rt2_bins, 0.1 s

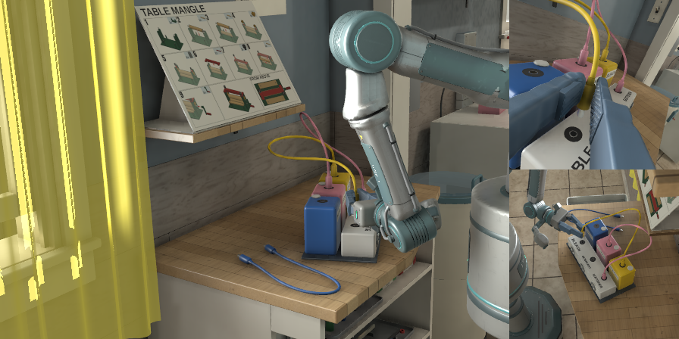R 422 50 135, 77 -64 -2, -64 -77 1, 12. Base. Camera -259 1395 596, 57 -78 -25, -82 -58 -4

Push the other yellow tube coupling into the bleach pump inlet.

0 128 127 124 128 127 129 255 128 128 128
